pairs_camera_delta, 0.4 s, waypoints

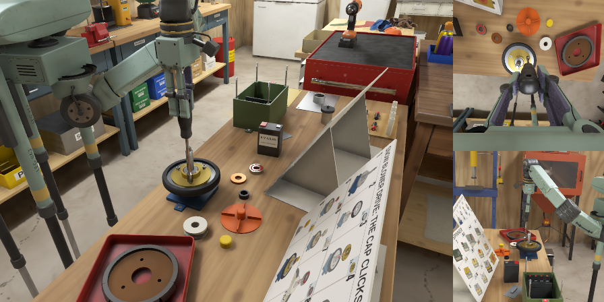R -92 -100 714, 2 86 51, -38 47 -79, 31. Base. Camera 570, -2 -85 -53

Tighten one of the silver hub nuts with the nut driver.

position x=-2 y=+4 z=+0 rotation rx=+1.7 ry=+46.9 rz=+29.0 grip=-9 | base forward=+0 left=+0 turn_left=+0.0
